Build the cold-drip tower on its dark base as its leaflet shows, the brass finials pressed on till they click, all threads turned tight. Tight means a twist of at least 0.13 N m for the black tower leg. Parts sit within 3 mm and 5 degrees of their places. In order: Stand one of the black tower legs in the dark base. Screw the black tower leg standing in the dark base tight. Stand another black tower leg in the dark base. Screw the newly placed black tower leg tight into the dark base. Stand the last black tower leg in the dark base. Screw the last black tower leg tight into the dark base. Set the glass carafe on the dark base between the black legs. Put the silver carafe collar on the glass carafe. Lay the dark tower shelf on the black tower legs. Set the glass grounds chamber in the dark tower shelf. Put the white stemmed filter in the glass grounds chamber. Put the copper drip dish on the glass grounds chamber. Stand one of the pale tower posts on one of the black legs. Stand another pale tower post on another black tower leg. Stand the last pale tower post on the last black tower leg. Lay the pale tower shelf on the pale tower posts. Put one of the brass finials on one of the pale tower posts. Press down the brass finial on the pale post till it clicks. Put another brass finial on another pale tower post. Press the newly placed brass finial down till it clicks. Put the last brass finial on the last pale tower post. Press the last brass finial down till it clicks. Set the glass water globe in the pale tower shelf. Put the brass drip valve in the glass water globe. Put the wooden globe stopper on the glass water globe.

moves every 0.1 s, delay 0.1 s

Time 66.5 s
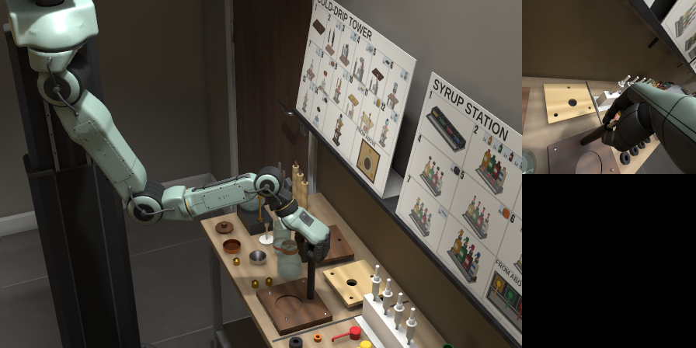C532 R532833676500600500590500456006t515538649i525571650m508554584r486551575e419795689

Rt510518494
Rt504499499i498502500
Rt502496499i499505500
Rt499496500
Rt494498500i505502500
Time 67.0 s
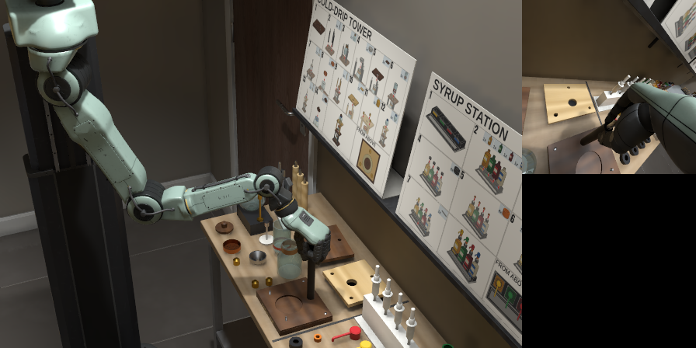C532 R532833676500600500590500456011t521535648i521575650m508554584r486551575e419795689

Rt487502500i511498500
Rt484507500i515494500
Rt487509500i511492500
Rt497510500i504491499
Rt507513499i496487497
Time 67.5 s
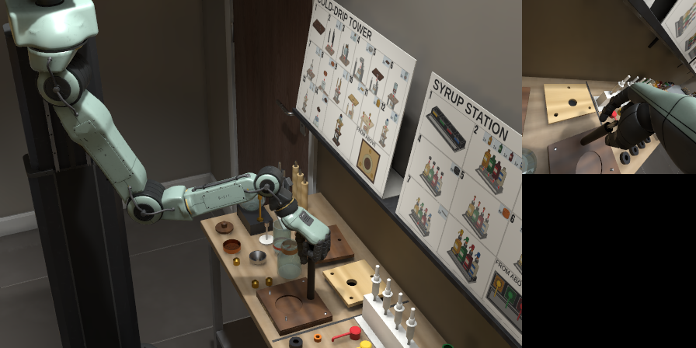C532 R532833676500600500590500456003t504540649i536570650m508554584r486551575e419795689

Rt513515498i493485495
Rt514510499i494490497
hold
Rt514510498i494490496
Rt514511497i494490495
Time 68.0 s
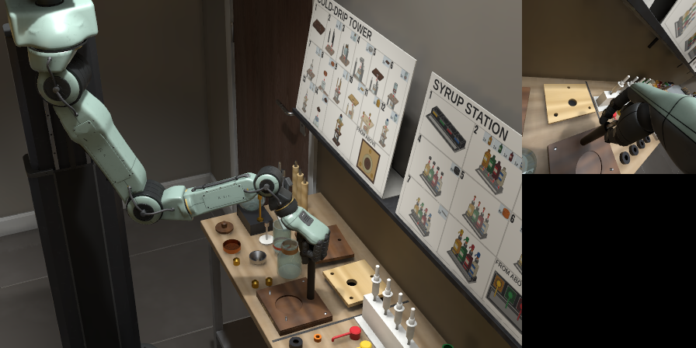C532 R532833676500600500590500456000t508542650i533566650m508554584r486551575e419795689

Rt514513495i494489494
Rt514514495i494488494
Rt514516494
Ri497486495
Rt511518494i499485495
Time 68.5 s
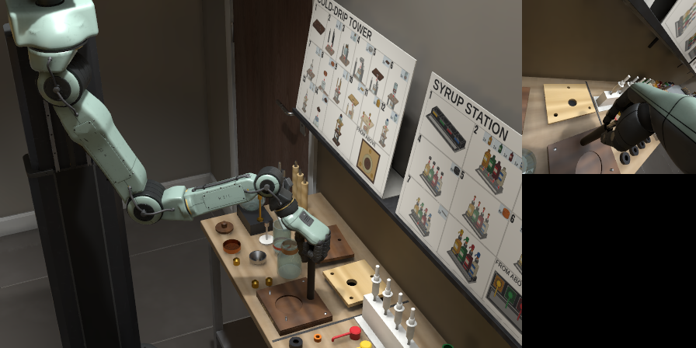C532 R532833675500600500590500456006t515537649i525571650m508554584r486551575e419795689

Rt504500499i497502500
Rt503497500i498504500
Rt501496500i499505500
Rt497497500i503503500
Rt490500500i509500500
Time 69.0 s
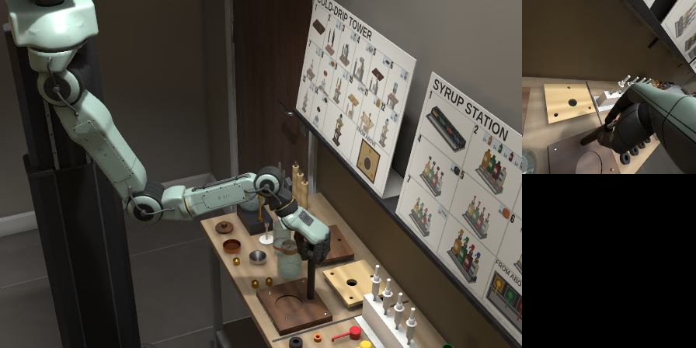C532 R532833676500600500590500456012t521534649i521576650m508554584r486551575e419795689

Rt484505500i513495500
Rt484509500i513492500
Rt492510499i507491499
Rt503512499i499489498
Rt512514498i493486495
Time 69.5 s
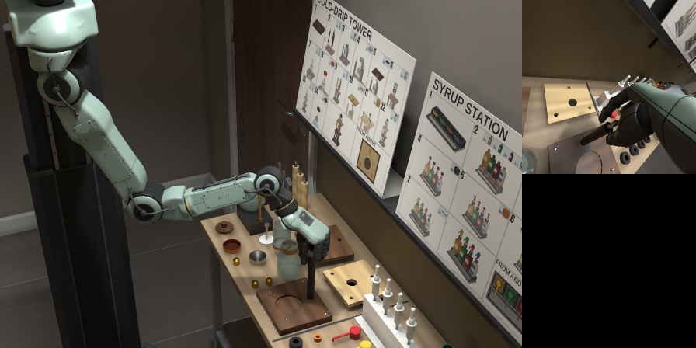C532 R532833676500600500590500456000t503542649i537568650m508554584r486551575e419795689

Rt513514498i492486495
Rt514509499i494491496
Rt515509498
Ri495490496
Rt515512496i495489495
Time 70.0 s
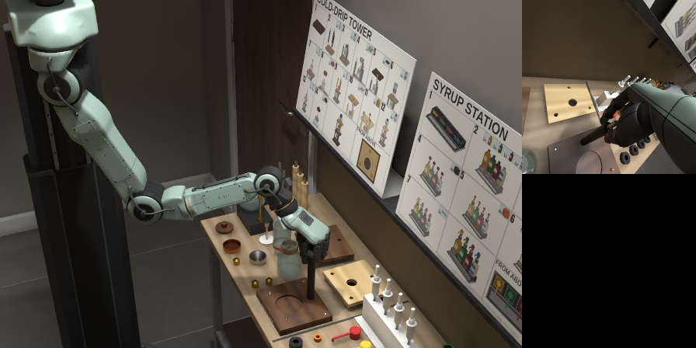C532 R532833676500600500590500456000t508541649i532567650m508554584r486551575e419795689

Rt514514495i494488494
Rt514515495
Rt513517494i496486494
hold
Rt509518494i500485495
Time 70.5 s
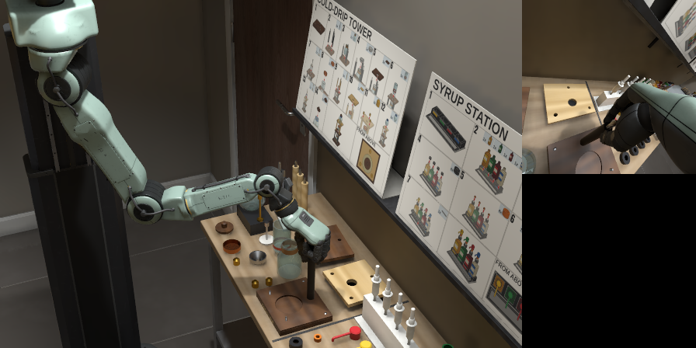C532 R532834675500600500590500456007t518537649i523572650m508554584r486551575e419795689

Rt502499499i499503500
Rt501496499i499505500
Rt499496500i500505500
Rt493498500i506502500
Rt487503500i513497500
